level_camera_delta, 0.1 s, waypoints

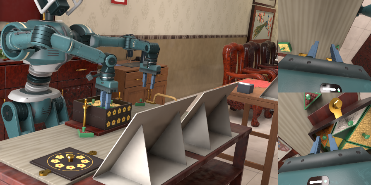R -114 436 1625, 0 100 1, -65 0 76, 26. L 88 404 2006, -1 100 0, -83 -1 56, 40. Base. Camera 1406, 2 22 98, 100 -9 0

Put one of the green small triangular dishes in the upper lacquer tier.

R490480480500499501500 L501500500499499500500 B500500500
